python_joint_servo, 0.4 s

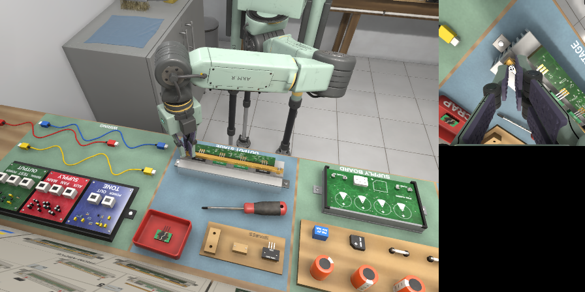R joints -44 106 75 101 72 101 67, 699 -71 76, 0 0 -100, -79 61 0, 8. Torso joints 537. Camera 1102 182 622, -61 -24 -75, -36 93 -1
arm.servo_j([-0.774, 1.842, 1.310, 1.757, 1.248, 1.770, 1.174])
arm.gripper.move(0.008)
torso.move(0.537)

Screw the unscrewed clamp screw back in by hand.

arm.servo_j([-0.758, 1.840, 1.307, 1.748, 1.255, 1.775, 2.155])
arm.gripper.move(0.000)
